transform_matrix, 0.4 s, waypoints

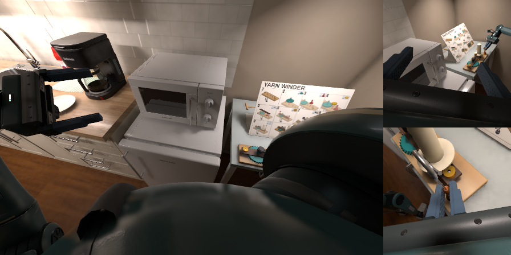R 82 -611 902, 68 28 -67, 34 -94 -5, 10. L 413 52 1260, -2 -100 -7, -92 4 -38, 110. Base. Head -28 49. Camera 98 -35 1421, 59 -31 -75, -46 -89 0
right matrix: 0.644 0.343 0.684 0.082 0.199 -0.938 0.283 -0.611 0.739 -0.047 -0.672 0.902; gripper: 0.010
left matrix: -0.380 -0.925 -0.019 0.413 -0.056 0.044 -0.997 0.052 0.923 -0.378 -0.069 1.260; gripper: 0.110
base: 0.000 0.000 0.000
head: -0.480 0.849

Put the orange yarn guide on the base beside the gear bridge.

right matrix: 0.649 0.342 0.680 0.083 0.196 -0.938 0.285 -0.613 0.735 -0.052 -0.676 0.900; gripper: 0.000
left matrix: -0.380 -0.925 -0.019 0.413 -0.057 0.044 -0.997 0.051 0.923 -0.378 -0.070 1.260
